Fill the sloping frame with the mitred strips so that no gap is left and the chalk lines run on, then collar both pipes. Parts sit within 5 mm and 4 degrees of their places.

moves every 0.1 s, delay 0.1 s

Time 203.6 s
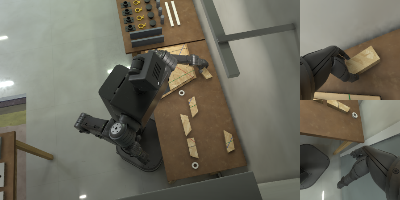C568 R475890315472595516583532454081t513490603i518589604m503590605r489590602l476588586e404816345 L589905474507599489417500444031t513492604i512434605m506463554r492465549l482466544e498831457

L506476490491500494500t500495500
L508476487491500494500e495490511
L509475486491500494500m500500501r500500501l500500501
L509473485491500494500
L508467487491500494500
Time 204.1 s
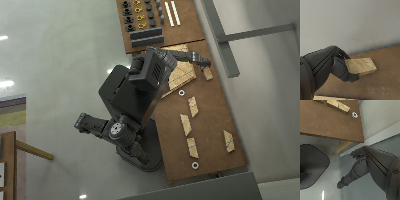C568 R475890315472595516583532454081t513490603i518589604m503590605r489590602l476588586e404816345 L593894469516596476418500443031t513492604i513434606m506463557r492465550l482466546e495827461

L507461488491500494500m500500501l500500501
L505458492491500494500i500504500r500501501
L503460495491500494500
L501468497491500494500
L500478499491500495500
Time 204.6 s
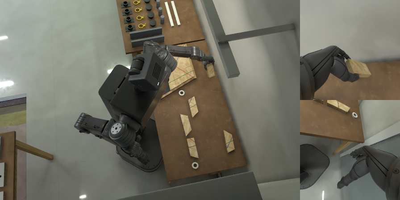C568 R475890315472595516583532454081t513490603i518589604m503590605r489590602l476588586e404816345 L595878466524590465418500443031t512492604i512433606m506463557r492466551l482466546e492823465

L500488499494500496500
hold
hold
hold
hold
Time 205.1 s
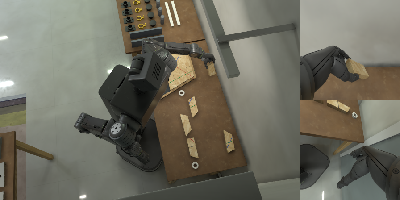C568 R475890315472595516583532454081t513490603i518589604m503590605r489590602l476588586e404816345 L595874466528587459418500443031t512492604i512433606m506463557r492466551l482466546e491819467

Lt501490499i501511498
Lt501481498i502519496r500499499
Lt502474495i503525493m500500498r500499498l500500498
Li503524494
Lt502473495i503525494m500500498r499500498
Lm500500498r499500498l501499498
Lm500500498
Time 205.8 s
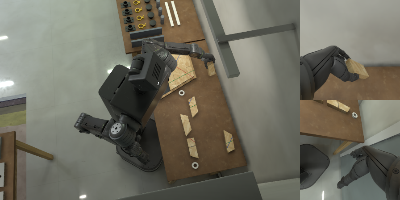C568 R475890315472595516583532454081t513490603i518589604m503590605r489590602l476588586e404816345 L595874466528587459418500443030t512491605i513435605m506463555r491465548l482466544e491819467

hold
Lm500499498r500499499l500499499
hold
L499499501501501501500
L499499503503501502500
L499500507506502504500
L499500510509502506500
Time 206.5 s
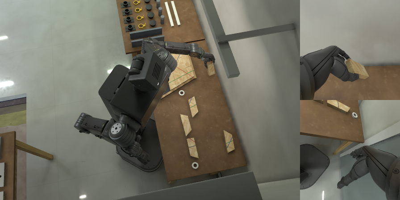C568 R475890315472595516583532454081t513490603i518589604m503590605r489590602l476588586e404816345 L595874467526588460417500444030t512491605i513435606m506462552r491464547l482464543e491819468

L498500513512503507500
L498499514513503508500
L497500515514503508500
L497500515514503508500
L497500515514503508500
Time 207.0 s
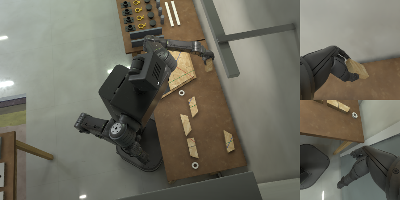C568 R475890315472595516583532454081t513490603i518589604m503590605r489590602l476588586e404816345 L593875473515596476415500447030t512491605i513435606m506462552r491464547l482464543e493816470

L497500515514503508500
L498500515514503508500
L498500515515503508500
L497500515515503508500
L497500515515503508500
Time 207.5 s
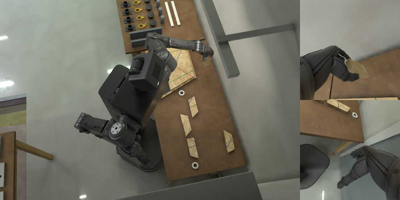C568 R475890315472595516583532454081t513490603i518589604m503590605r489590602l476588586e404816345 L592875481502600496413500452030t512491605i513435606m506462552r491464547l482464543e497814473

L497501515514503507500
L497501515515503507500
L497501515515503507500
L497500515515503507500t503474495e505504498
L497501515515503507500e504505497
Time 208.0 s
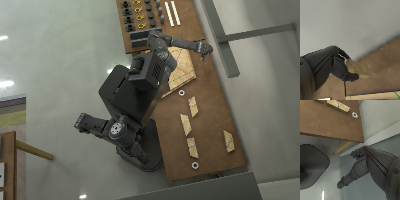C568 R475890315472595516583532454081t513490603i518589604m503590605r489590602l476588586e404816345 L590876490490597520410500456030t513491605i513435606m506462552r491464547l482464543e501812475

L496501515515503507500
L497501515515503506500
L497501515515504506500
L497502515515504506500
L496502515515503506500
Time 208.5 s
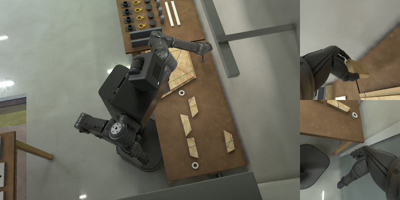C568 R475890315472595516583532454081t513490603i518589604m503590605r489590602l476588586e404816345 L588876497483590540408500460030t514491605i513435606m506462552r491464547l482464543e502813475

L497502515515503506500
L497501515515503506500
L497501514514503505500
L497501512513502504500
L497501510510502503500
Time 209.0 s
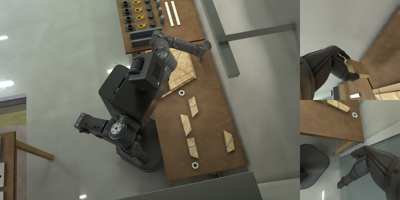C568 R475890315472595516583532454081t513490603i518589604m503590605r489590602l476588586e404816345 L586877505477576560406500465030t514491605i513435606m506462552r491464547l482464543e505813475

L498500507508502503500
L499500504505501502500
hold
L500500500
hold
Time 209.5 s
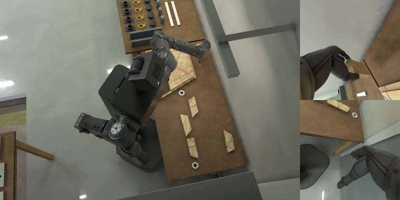C568 R475890315472595516583532454081t513490603i518589604m503590605r489590602l476588586e404816345 L585877508476571566406500466030t514491605i513435606m506462552r491464547l482464543e506813475

hold
L500512497
L501524494
L503533489
L506532484e513519487
L509528474
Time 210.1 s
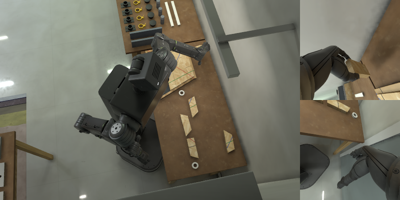C568 R475890315472595516583532454081t513490603i518589604m503590605r489590602l476588586e404816345 L586884507476571566406500466030t514491605i513435606m506462552r491464547l482464543e508817473

L512524464
L514521458
L514519458
L511515467496500499500
L507511478491500497500
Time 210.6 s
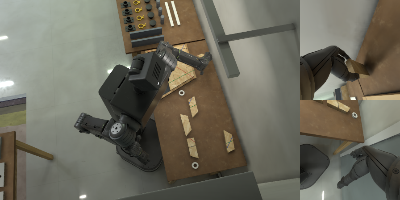C568 R475890315472595516583532454081t513490603i518589604m503590605r489590602l476588586e404816345 L591895492476571566406500466030t514491605i513435606m506462552r491464547l482464543e514826465

L504508487487500496500t501474495i503525493
L502507490486501495500
L502507491485500495500
L502507492485500495500
L502508492485500495500
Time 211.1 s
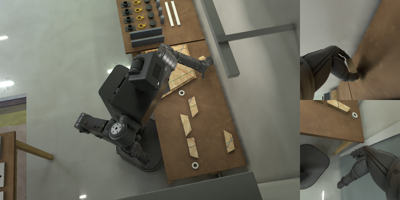C568 R475890315472595516583532454081t513490603i518589604m503590605r489590602l476588586e404816345 L593900485481582554406500466030t513491605i513435605m506462552r491464547l482464543e514828463

L502508493485500495500
L501508494484500494500
L501508496484500494500
L501508497484500494500
L501508497483500494500
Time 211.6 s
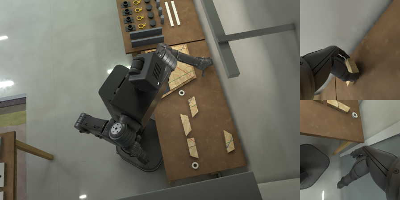C568 R475890315472595516583532454081t513490603i518589604m503590605r489590602l476588586e404816345 L595905482489594531406500466030t513491605i514435605m506462552r491464547l482464543e511827464

L500507497482500494500
L500507497480501494500
L500506498482501494500
L500505500486500495500
L500503500
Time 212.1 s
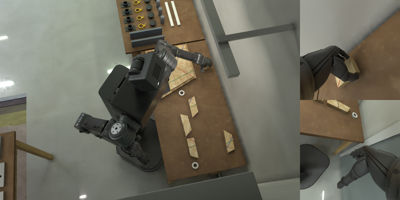C568 R475890315472595516583532454081t513490603i518589604m503590605r489590602l476588586e404816345 L595908480497600507406500467030t512491605i514435605m506462552r491464547l482464543e511824467

hold
L500500499499500500500
hold
hold
hold
